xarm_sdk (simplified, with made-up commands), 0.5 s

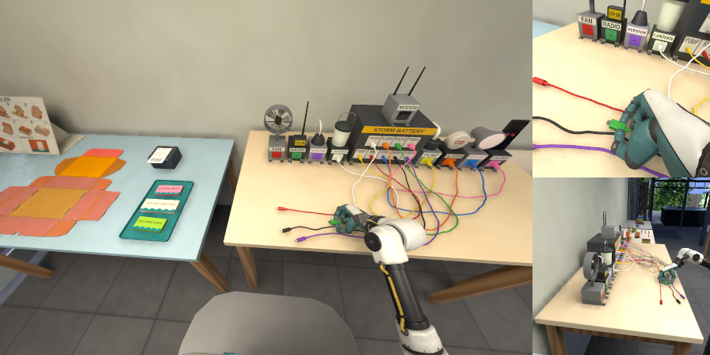R 422 -215 -1, 3 47 -88, 100 -5 1, 3, tips 18 33 106, 18 58 108, 7 44 69, -10 40 61, -21 39 56. Base. Camera 92 3 583, 68 6 -74, 8 -100 -1
arm.set_servo_cartesian([422.1, -215.4, -1.2, 179.7, -28.0, 87.4])
arm.set_gripper_position(24)
arm.move_thumb(17.8, 33.3, 106.3)
arm.move_index(18.0, 58.3, 108.5)
arm.move_middle(6.6, 43.8, 69.2)
arm.move_ring(-9.6, 40.0, 61.5)
arm.move_little(-20.7, 39.5, 55.7)
base.move(0.0, 0.0, 0.0)

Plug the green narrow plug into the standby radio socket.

arm.set_servo_cartesian([425.9, -217.5, 21.4, 179.9, -28.1, 87.2])
arm.set_gripper_position(4)
arm.move_thumb(20.1, 54.4, 94.3)
arm.move_index(23.2, 38.1, 94.6)
arm.move_middle(6.6, 43.8, 64.4)
arm.move_ring(-9.5, 40.9, 57.1)
arm.move_little(-21.0, 40.5, 52.4)
base.move(-0.1, 0.1, 0.0)
